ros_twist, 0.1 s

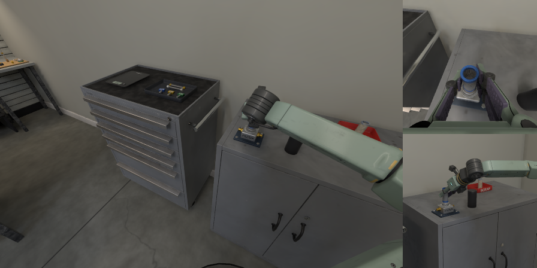R 811 1 100, 78 0 -62, 0 -100 0, 26. Camera 237 27 459, 73 24 -64, 31 -95 0

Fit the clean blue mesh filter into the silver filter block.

twist: {linear: {x: 0.000, y: 0.000, z: -0.014}, angular: {x: 0.00, y: 0.00, z: 0.00}}
gripper: {position: 0.020}
